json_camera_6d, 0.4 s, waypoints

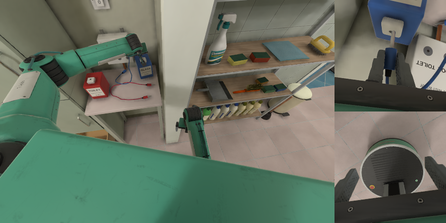R 121 123 740, 0 52 85, 98 15 -9, 110. L -182 -390 791, -7 -25 97, -97 26 0, 18. Base. Camera 1575, 0 -52 -85
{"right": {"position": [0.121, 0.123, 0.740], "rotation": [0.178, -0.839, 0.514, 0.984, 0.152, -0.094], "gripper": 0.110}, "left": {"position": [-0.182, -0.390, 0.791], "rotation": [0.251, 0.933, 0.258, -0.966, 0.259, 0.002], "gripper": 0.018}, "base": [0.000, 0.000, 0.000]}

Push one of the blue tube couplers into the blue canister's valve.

{"right": {"position": [0.121, 0.123, 0.740], "rotation": [0.178, -0.839, 0.515, 0.984, 0.151, -0.095], "gripper": 0.110}, "left": {"position": [-0.180, -0.406, 0.801], "rotation": [0.066, 0.953, 0.297, -0.996, 0.080, -0.034], "gripper": 0.000}, "base": [0.000, 0.000, 0.000]}
